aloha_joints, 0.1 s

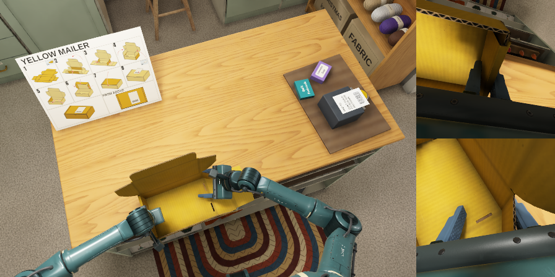R joints 36 44 -53 103 -110 48 -36, 484 -95 24, 33 64 -69, 94 -30 17, 70. L joints 74 36 -94 112 -117 81 -99, 421 114 33, 17 1 -98, -4 100 1, 15. Torso joints 444. Base. Camera 204 -23 1139, 36 -12 -92, -32 -95 0
[1.289, 0.633, -1.632, 1.949, -2.040, 1.421, -1.734, 0.13, 0.621, 0.764, -0.927, 1.794, -1.925, 0.843, -0.634, 0.64, 0.444, 0.000, 0.000, 0.000]

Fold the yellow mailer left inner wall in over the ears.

[1.291, 0.615, -1.644, 1.928, -2.044, 1.444, -1.733, 0.00, 0.609, 0.750, -0.953, 1.777, -1.982, 0.840, -0.630, 0.64, 0.443, 0.000, 0.000, 0.000]
